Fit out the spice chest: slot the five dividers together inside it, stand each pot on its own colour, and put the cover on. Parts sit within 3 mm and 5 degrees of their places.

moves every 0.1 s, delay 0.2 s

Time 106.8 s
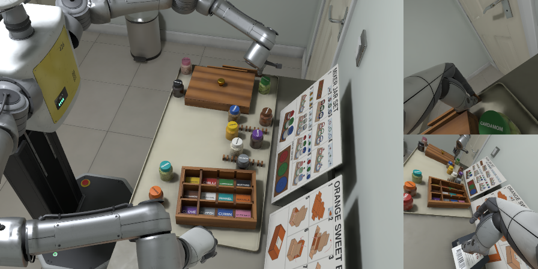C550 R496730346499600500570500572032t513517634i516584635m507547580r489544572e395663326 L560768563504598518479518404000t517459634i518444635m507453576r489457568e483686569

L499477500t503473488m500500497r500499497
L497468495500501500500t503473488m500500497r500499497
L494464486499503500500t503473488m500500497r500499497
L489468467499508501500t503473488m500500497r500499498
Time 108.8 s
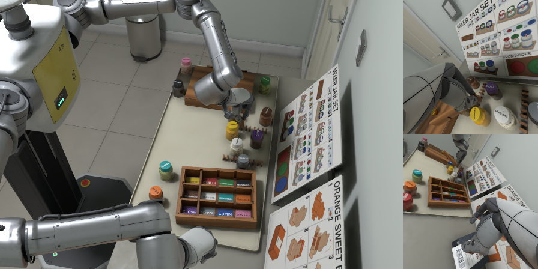C550 R496730346499600500570500572032t513517634i516584635m507547580r489544572e395663326 L533745468509599508416511448000t517459634i518443635m507451568r489453560e490671530

L481501440499515501500t503473488
L481501439499516501500t504473488e493511457
L480502439499516501500t504473488e491512457
L481503440499515501500t504473488
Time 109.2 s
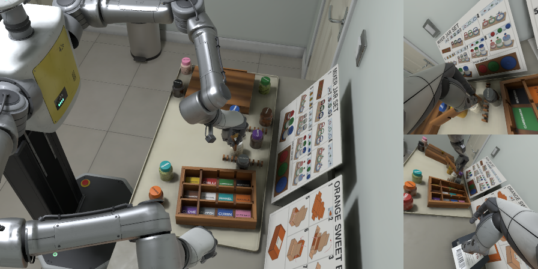C550 R496730346499600500570500572032t513517634i516584635m507547580r489544572e395663326 L525746442508599506406510468000t517459634i518443635m507451568r489453560e488673512

L481504440499515501500t504473488
L481505440499516501500t504473488
L482505442499515501500t504473488
L484507449499513500500t504473488
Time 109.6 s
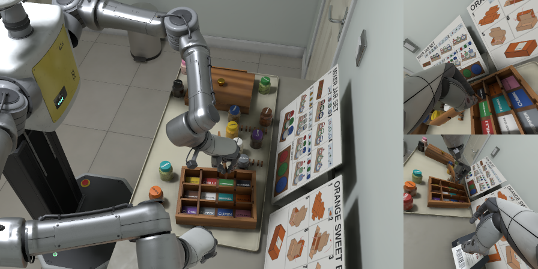C550 R496730346499600500570500572032t513517634i516584635m507547580r489544572e395662326 L517748416507600504401507489000t517459634i518443635m507451568r489453560e482676494

L487508460499511500500t504473488
L492506477499507500500t504473488
L497503493t504473488
L500500501t504473488
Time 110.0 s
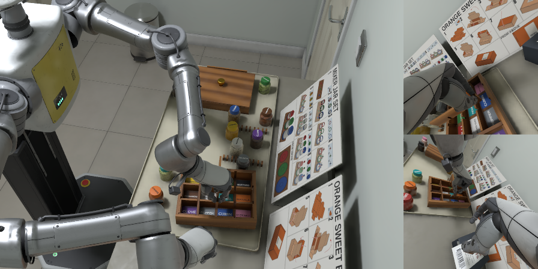C550 R496730345499600500570500572032t513517634i516584635m507547580r489544572e395662326 L511751395506600504400506507000t517459634i518443635m507451568r489453560e475680481

L500499502t504473488
Lt504473488
Lt504473488
Lt504473488
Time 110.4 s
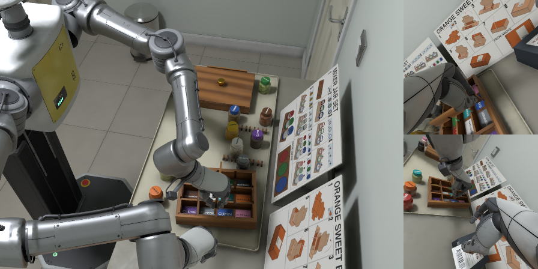C550 R496730346499600500570500572032t513517634i516584635m507547580r489544572e395662326 L511752394506600503401506508000t517459634i518443635m507451568r489453560e475680480

Lt504473488
L500499503t504473488
Lt504473488
L499498503t504473488
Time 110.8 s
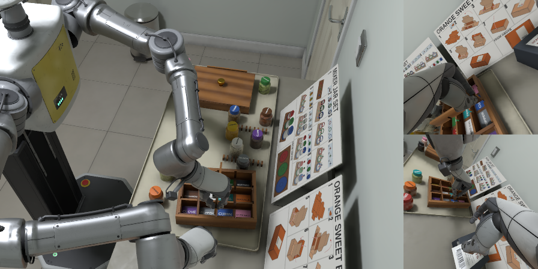C550 R496730346499600500570500572032t513517634i516584635m507547580r489544572e395662326 L511752394506600503401506508000t517459634i518443635m507451568r489453560e475680481

Lt504473488
Lt504473488
Lt504473488
L499501501500498498500t504473488
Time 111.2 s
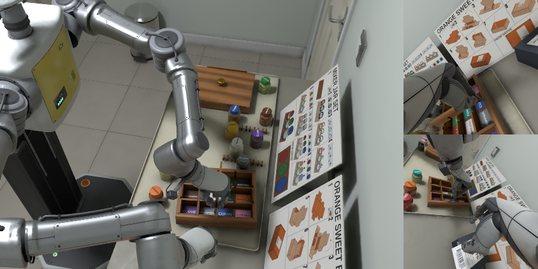C550 R496730346499600500570500572032t513517634i516584635m507547580r489544572e395662326 L511752395506600502401506508000t517459634i518443635m507451568r489453560e475680481

L499504501500495496500t504473488
L499505501500495496500t504473488
L499505501t504473488
L499504502t504473488
Lt504473488
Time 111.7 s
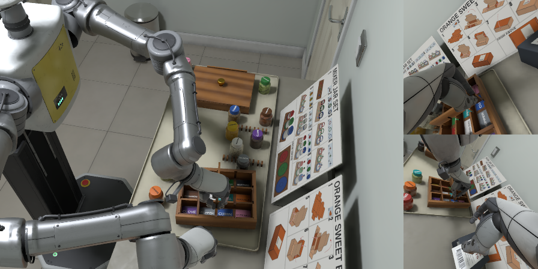C550 R496730346499600500570500572032t513517634i516584635m507547580r489544572e395662326 L512754395510599503401510503000t517459634i518443635m507451568r489453560e473681479

Lt504473488
L499498501t504473488
Lt504473488
Lt504473488
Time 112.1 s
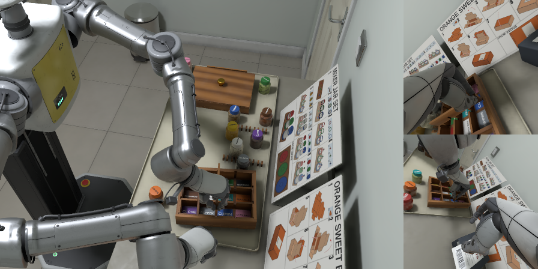C550 R496730346499600500570500572032t513517634i516584635m507547580r489544572e395662326 L512755395511599503401510503000t517459634i518443635m507451568r489453560e473681479

L498499501500500499500t504473488
L498501501t504473488
L499502501t504473488
L499503502t504473488
L499503502t504473488i505526487
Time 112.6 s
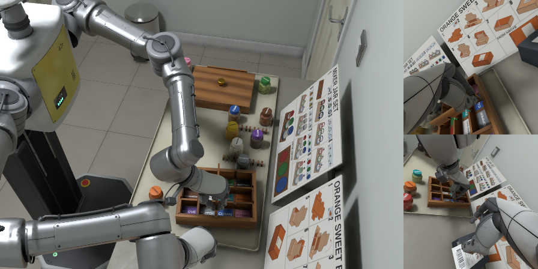C550 R496730346499600500570500572032t513517634i516584635m507547580r489544572e395662326 L511755395511599503401511503000t517459634i518443635m507451568r489453560e473682478

L499503501t504473488
L499503501t504473488
Lt504473488
Lt504473488
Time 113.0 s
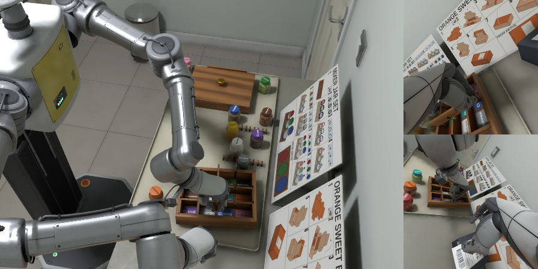C550 R496730346499600500570500572032t513517634i516584635m507547580r489544572e395662326 L512757395511599503401511503000t517459634i518443635m507451568r489453560e473683478

Lt504473488
Lt504473488
Lt504473488
Lt502486495i502513495
Lt500499500i500501500
L499495502t500501500i500499500
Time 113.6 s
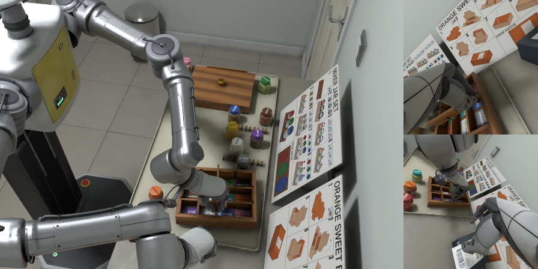C550 R496730346499600500570500572032t513517634i516584635m507547580r489544572e395662326 L511757395511599503401511503000t517459634i518443635m507451568r489453560e473683478

L499490502
L499485502t500500499i500500499
L499483501t500500499i500499499
L499486501t499504500i499494500m500500502r500501502
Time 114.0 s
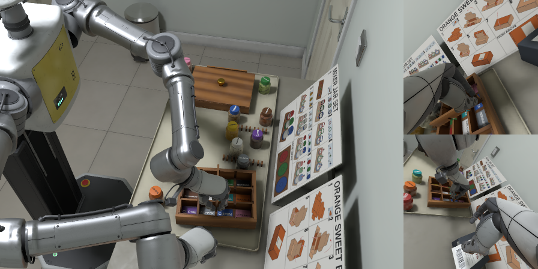C550 R496730346499600500570500572032t513517634i516584635m507547580r489544572e395662326 L512754395511599503401511503000t517461634i518442635m507451568r489453560e473681478

L499492501t499504501i499493501m500499504r500502505
Lt499502501m500501507r500503507
Lm500504506r500502507
L499499502m500501506r500501505
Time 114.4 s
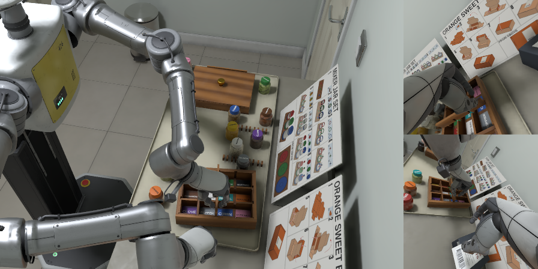C550 R496730346499600500570500572032t513517634i516584635m507547580r489544572e395662326 L512751395511599503401511503004t516464634i517436636m507451572r489456565e473679479

L500499515500500501500t501496500i501504500m500500506r500500504
L502499538499501503500t501494500i501506500m500499504
L505500553498503505500i501506500
L505500554499503506500t501495500i500506500e525499554
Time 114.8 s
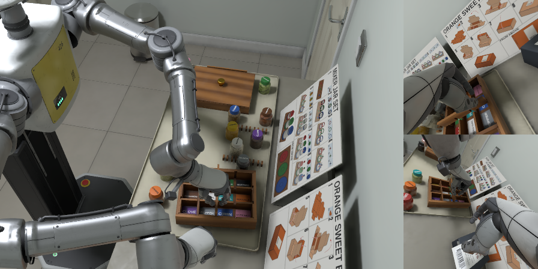C550 R496730345499600501570500572032t513517634i516584635m507547580r489544572e395662326 L512751401510599503401510503000t517461635i518438636m507453580r489457571e478677485

L503500547500502505500t501495500i500505500
L502500539500501504500t500496499i500505498
L502499531500501504500t502482493i504519492m500500498r500500498
L501500525500501503500t502480492i504520492m500500496r500500497
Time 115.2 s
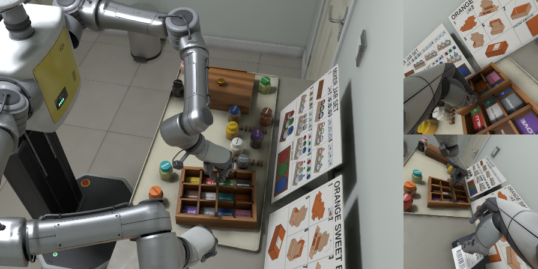C550 R496730346499600500570500572032t513517634i516584635m507547580r489544572e395663326 L514751420504600501400504507000t517457635i518444636m507453580r489457571e486676506

L501503517500501502500t501494499i500501500r500500497
L500510509t501496500i500498501m500500497r500500497
L499512503t500497499i500498500m500500501r500499500
Lt501495498i501502499r500500501
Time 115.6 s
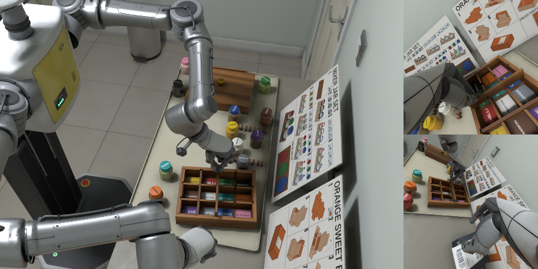C550 R496730346499600500570500572032t513517634i516584635m507547580r489544572e395663326 L514753427501600500400501508000t517457635i518444636m507453576r489456568e488676513

Lt501493497i501506498
Lt501497499i500499500
Lt501496499i499500500m500500501r500500501
L498497495t501495499i500501500
L497493482t501493498i500503499m500500501
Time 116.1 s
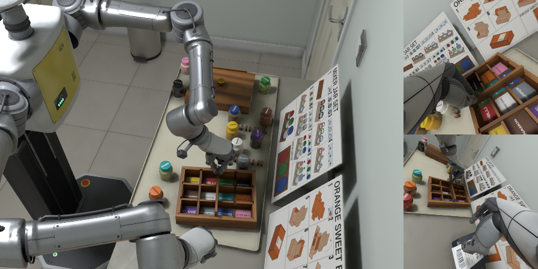C550 R496730346499600500570500572032t513517634i516584635m507547580r489544572e395663326 L514755427501600501400501508000t517458635i518445635m507453578r490456569e488677513

L497492471t503484495i502513495m500500499r500500499
L496495465t502482494i503516494m500500498r500500498
L497501472t502482494i503516494m500500497r500499497
L498509487t502484494
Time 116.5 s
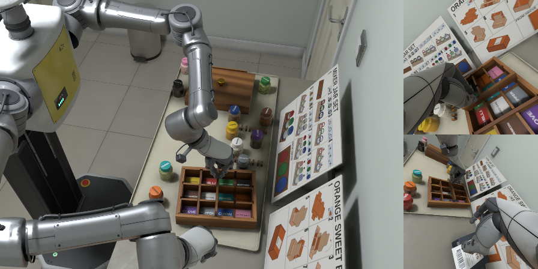C550 R496730346499600500570500572032t513517634i516584635m507547580r489544572e395663326 L513753419500600501400500508000t517456635i518445636m507453578r490456569e486677503

L499515499t501489496i500511496m500500498
L499517503t502480492i502521491m500500499
L499519502t501493498i500506498m500500501r500501501
L500520502t500497499i500502499m500500501
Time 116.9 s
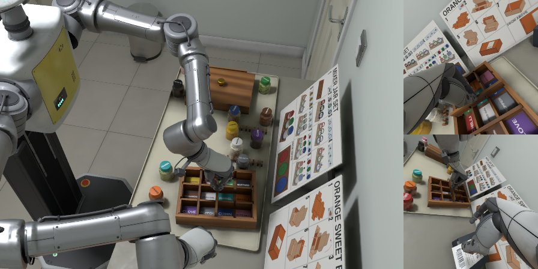C550 R496730346499600500570500572032t513517634i516584635m507547580r489544572e395663326 L513757413500600501400500508000t517456635i518445636m507453575r489455567e484681499

L499516502t502485495i503516494m500500502r500501502
L499508502t501491497i502511496m500500501r500500501
Lt501491497
Lt500499500i495500500
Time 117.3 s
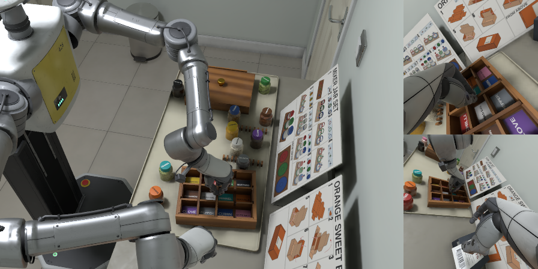C550 R496730346499600500570500572032t513517634i516584635m507547580r489544572e395663326 L513763413500600501400500508000t518455635i523444636m507453576r490457568e484684498

Lm500500502r500500501
L499498502t500498499i499499500
L499488502t500501499i499496500m500500502r500500502
L499482512t499505499i498489501m500500502r500500502
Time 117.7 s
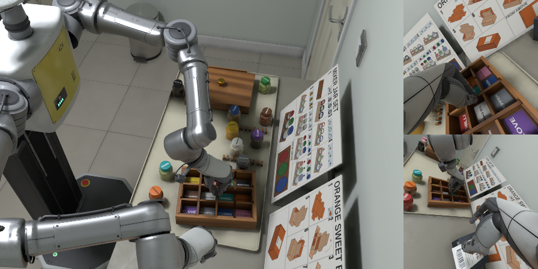C550 R496730346499600500570500572032t513517634i516584635m507547580r489544572e395663326 L513763413501600500400501508000t517458635i518444636m507453578r489456569e484684498

L497483529t499506499i498488500e510492528
L495488547500501500500i499490500e514491543
L495492560e513491554
Re503504500 L495494567500501501500e510489561
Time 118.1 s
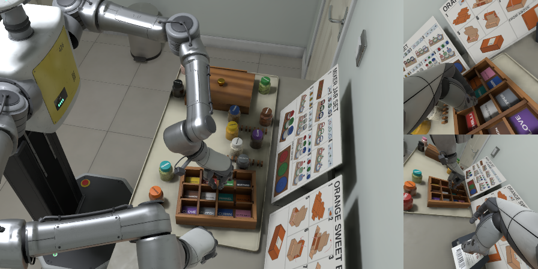C550 R496730345499600500570500572032t513517634i516584635m507547580r489544572e395662326 L512758420501600500400501508001t516463634i517437637m507453580r489456571e487679509

L494496569500501501500
L494497569501502501500
L494495569
L494497569501501501500
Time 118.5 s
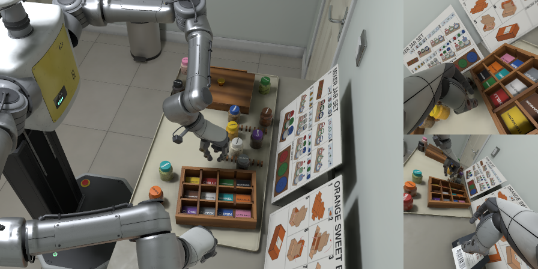C550 R496730346499600500570500572032t513517634i516584635m507547580r489544572e395663326 L510755447501600499401501510004t516464634i517434636m507453580r489456571e490674536

L494498569500501500500
L494498570501502500500
L494498570
L494499569501501501500
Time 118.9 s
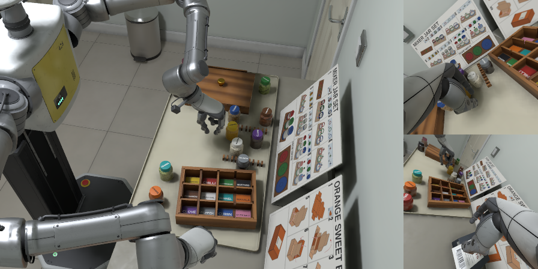C550 R496730346499600500570500572032t513517634i516584635m507547580r489544572e395663325 L508754475501600499401501512004t516464634i517434636m507453580r489456571e485669563

L494500569500501501500
L494500569500502501500
L494499568
L494500568
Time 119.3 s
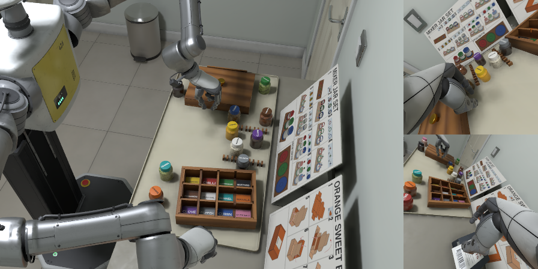C550 R496730346499600500570500572032t513517634i516584635m507547580r489544572e395663326 L506754504501600500401501515004t516464634i517434636m507453580r489456571e471665590

L494501568500501500500e449488545
L494503568500502500500e447488540
L494503567e448489533
L494504567500501500500
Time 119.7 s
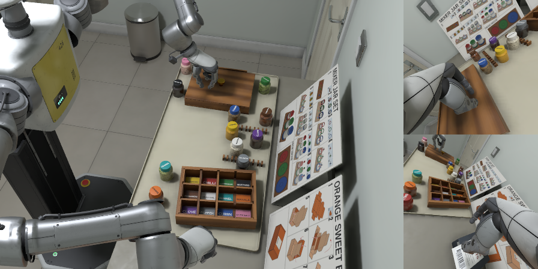C550 R496730346499600500570500572032t513517634i516584635m507547580r489544572e395663326 L503755532501600500401501517004t516464634i517434636m507453580r489456571e448660610

L494506567500502500500
L495509562
L496512551
L497512534
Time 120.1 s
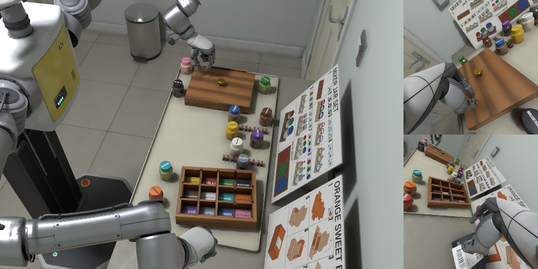C550 R496730346499600500570500572032t513517634i516584635m507547580r489544572e395663326 L501757560501600500402501519004t516464634i517434636m507453580r489456571e427657621

L498508516
L499503504
hold
hold
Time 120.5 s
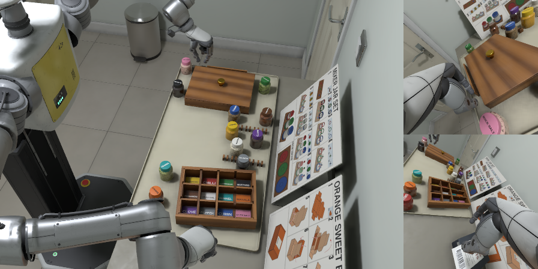C550 R496730346499600500570500572032t513517634i516584635m507547580r489544572e395663326 L500761572501600500402501519004t516464634i517434636m507453580r489456571e423657622

L499499500
hold
L498504500500501500500
L496512500
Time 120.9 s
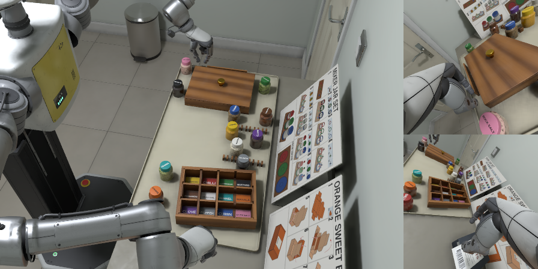C550 R496730346499600500570500572032t513517634i516584635m507547580r489544572e395663326 L500761572501600500402501519004t516464634i517434636m507453580r489456571e423657622

L496516501
L497514501
L503509499
L511505497
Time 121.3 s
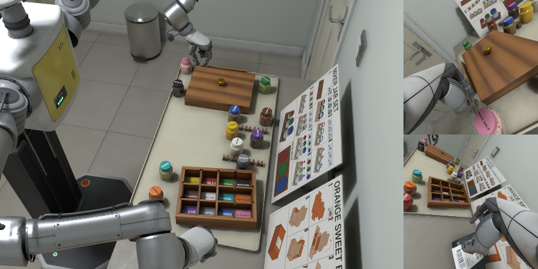C550 R496730346499600500570500572032t513517634i516584635m507547580r489544572e395663326 L499767572500600500402500520004t516464634i517434636m507453580r489456571e426659622

L517501497
L520500496
L520499496501500500500
L520499496
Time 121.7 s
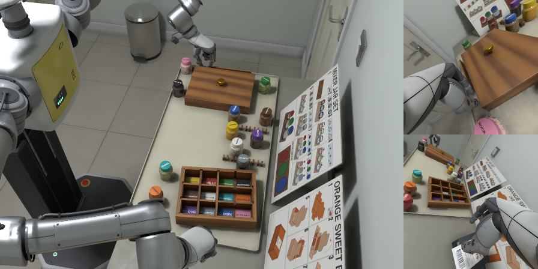C550 R496730346499600500570500572032t513517634i516584635m507547580r489544572e395663326 L506768571500600500402500520004t516464634i517435636m507453580r489456571e432661620

L521499496500500500500e521502490
L521499495
L520499496
L518499496
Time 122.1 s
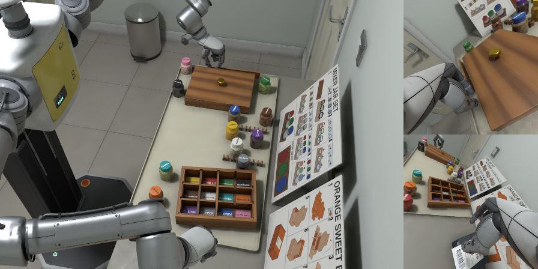C550 R496730346499600500570500572032t513517634i516584635m507547580r489544572e395663326 L515768569500600500402500520004t516464634i517435636m507453580r489456571e439662617

L512498497
L503496499
L497489501
L496480501
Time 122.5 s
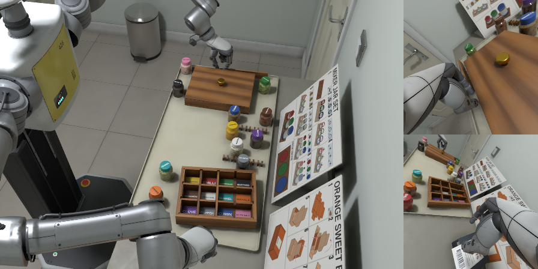C550 R496730346499600500570501572032t513517634i516584635m507547580r489544572e395663326 L520768568500600500402500520004t516464634i517434636m507453580r489456571e442663615

L497480500
hold
L500497500
hold
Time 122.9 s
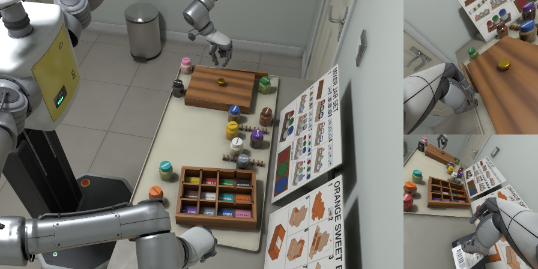C550 R496730346499600500570500572032t513517634i516584635m507547580r489544572e395663326 L519762568500600500402500520004t516464634i517434636m507453580r489456571e439660616

hold
L505494499500492500500t500501500
L513489497500483499500
L523489495500474499500
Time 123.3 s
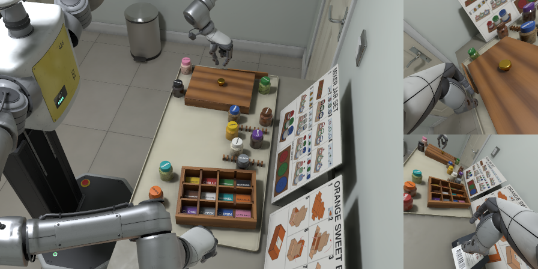C550 R496730346499600500570501572032t513517634i516584635m507547580r489544572e395663326 L520761568500600500401500516004t516464634i517434636m507453580r489456571e440660616

L529493494500468499500e533503479
L532496493501465498500
L532497493502464498500
L531498493502464498500
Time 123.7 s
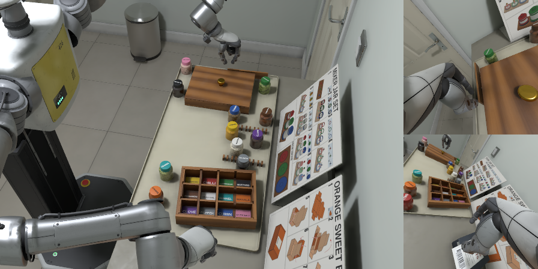C550 R496730346499600500570501572032t513517634i516584635m507547580r489544572e395663326 L532758566501600500403501474005t516465634i517434636m507453580r489456571e451661609

L531498493502464498500
L531499493502464499500
L532501493502464499500
L532503493502464499500
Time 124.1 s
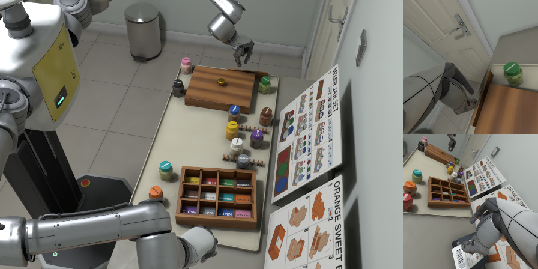C550 R496730346499600500570501572032t513517634i516584635m507547580r489544572e395663326 L545758563502600502429503430005t516465634i517434636m507453580r489456571e467666595

L531505493502465499500
L526507494502469499500
L519509496502476499500
L511507497501486499500
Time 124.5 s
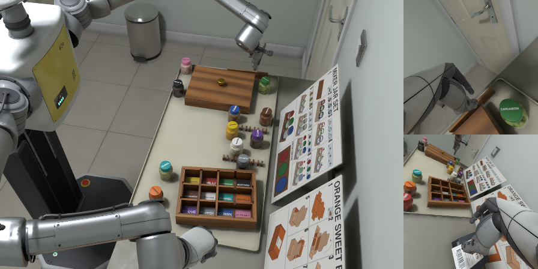C550 R496730346499600500570501572032t513517634i516584635m507547580r489544572e395663326 L558760561501600505470505405005t516465634i517434636m507453580r489456571e481675575

L503504499
L499501501500499499500
hold
L499500501
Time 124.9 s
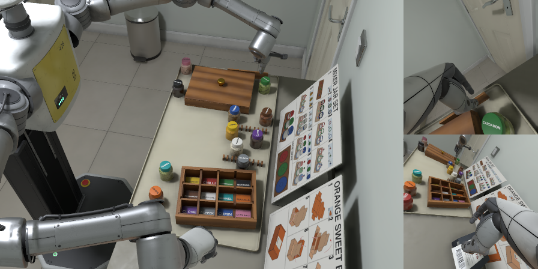C550 R496730346499600500570500572032t513517634i516584635m507547580r489544572e395663325 L561762560501600506483506402005t516465634i517434636m507453580r489456571e484679568

hold
hold
hold
hold
